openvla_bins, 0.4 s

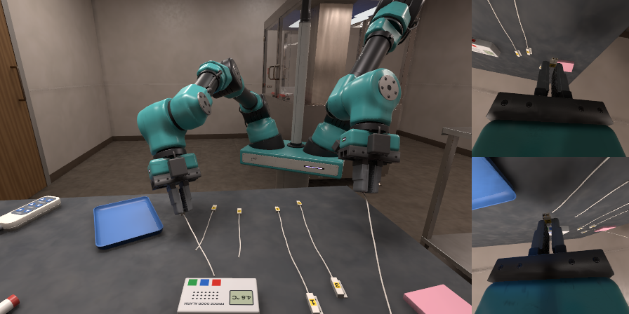R -109 103 519, 27 95 -17, 88 -17 45, 9. L 250 56 487, -14 98 -14, 99 14 -2, 9. Camera 323, 0 -95 -31

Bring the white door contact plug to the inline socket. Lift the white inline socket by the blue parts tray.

121 97 128 118 127 107 0 116 70 96 151 79 143 1
